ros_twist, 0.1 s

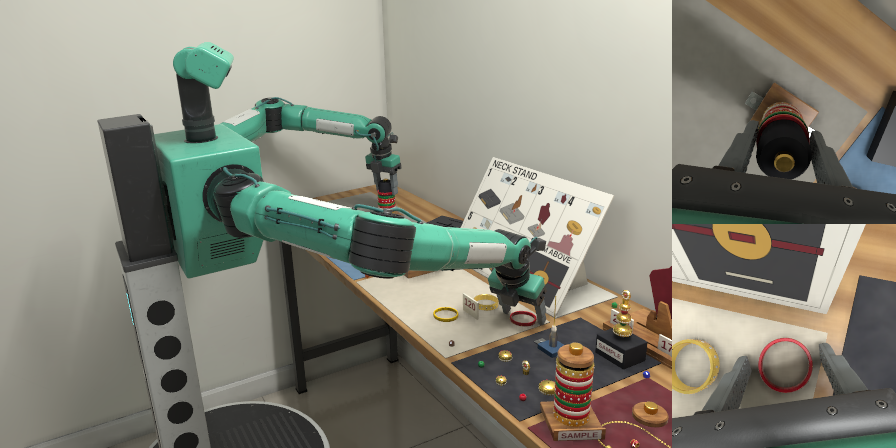R 616 -505 17, 38 16 -91, 38 -92 0, 75. L 688 253 101, 13 6 -99, 38 -92 0, 55. Base. Camera -235 -1471 732, 36 86 -36, 91 -41 -7

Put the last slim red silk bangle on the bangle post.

right_twist: {linear: {x: 0.000, y: 0.000, z: 0.000}, angular: {x: 0.00, y: 0.00, z: 0.00}}
right_gripper: {position: 0.055}
left_twist: {linear: {x: 0.000, y: 0.000, z: 0.000}, angular: {x: 0.00, y: 0.00, z: 0.00}}
left_gripper: {position: 0.055}
cmd_vel: {linear: {x: 0.000, y: 0.000}, angular: {z: 0.00}}
